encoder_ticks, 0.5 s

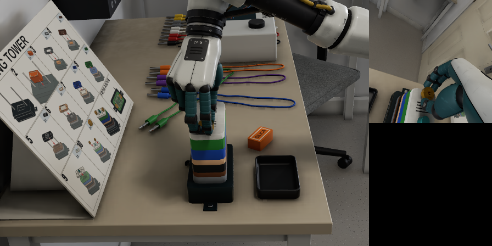R joints 45 14 74 47 -103 -59, 575 -246 1001, 0 -1 -100, 37 93 -1, 18, tips 15 31 124, 24 64 125, 5 64 125, -10 42 56, -22 42 51. Torso joints 424. Base. Camera 599 523 1441, 1 -87 -50, -100 3 -8
2558,2212,2890,2586,871,1372,18,15,31,124,24,64,125,5,64,125,-10,42,56,-22,42,51,424,0,0,2048

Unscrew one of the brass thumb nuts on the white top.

2477,2203,3025,2500,953,1605,28,15,26,124,24,69,125,5,70,125,-10,41,57,-21,41,51,424,0,0,2048
